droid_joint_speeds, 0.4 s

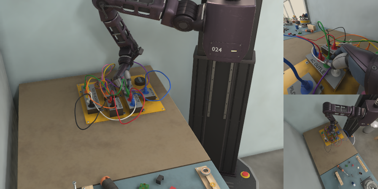R joints 156 72 95 127 -85 -75 -149, 169 -370 45, 42 49 -76, 81 -59 6, 0, tips 21 39 103, 12 54 108, 6 38 53, -8 36 47, -18 35 43. Torso joints 642. Base. Camera 1349 -5 829, -81 -21 -55, -25 97 -1

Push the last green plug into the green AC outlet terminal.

[0.00, -0.03, -0.01, 0.02, -0.01, -0.01, 0.01, 1.00, -0.003, -0.019, 0.016, -0.005, 0.013, 0.015, 0.000, 0.000, 0.000, 0.000, 0.000, 0.000, 0.000, 0.000, 0.000, 0.000, 0.000, 0.000, 0.000]
